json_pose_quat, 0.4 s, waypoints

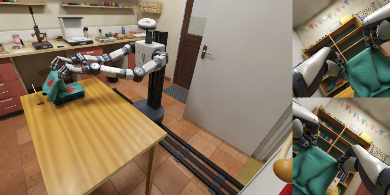R 893 -63 204, 81 19 -56, 54 13 83, 1, tips 17 38 125, 23 53 127, 6 54 127, -12 47 122, -28 49 109. L 892 71 203, 81 -18 -56, -54 12 -83, 0, tips 16 -37 125, 22 -52 126, 2 -50 126, -13 -47 121, -28 -49 109. Base. Camera 1049 1070 625, -57 -61 -55, -75 66 5
{"right": {"position": [0.893, -0.063, 0.204], "rotation": [0.292, 0.548, 0.691, 0.370], "gripper": 0.001, "thumb": [0.017, 0.038, 0.125], "index": [0.023, 0.053, 0.127], "middle": [0.006, 0.054, 0.127], "ring": [-0.012, 0.047, 0.122], "little": [-0.028, 0.049, 0.109]}, "left": {"position": [0.892, 0.071, 0.203], "rotation": [0.293, -0.552, 0.688, -0.368], "gripper": 0.000, "thumb": [0.016, -0.037, 0.125], "index": [0.022, -0.052, 0.126], "middle": [0.002, -0.050, 0.126], "ring": [-0.013, -0.047, 0.121], "little": [-0.028, -0.049, 0.109]}, "base": [0.000, 0.000, 0.000]}

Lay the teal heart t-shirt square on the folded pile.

{"right": {"position": [0.797, -0.063, 0.128], "rotation": [0.248, 0.570, 0.719, 0.311], "gripper": 0.000, "thumb": [0.022, 0.082, 0.099], "index": [0.018, 0.026, 0.113], "middle": [0.005, 0.038, 0.118], "ring": [-0.012, 0.048, 0.122]}, "left": {"position": [0.796, 0.070, 0.127], "rotation": [0.247, -0.574, 0.716, -0.311], "thumb": [0.021, -0.079, 0.101], "index": [0.018, -0.026, 0.113], "middle": [0.005, -0.038, 0.119], "little": [-0.027, -0.049, 0.109]}}
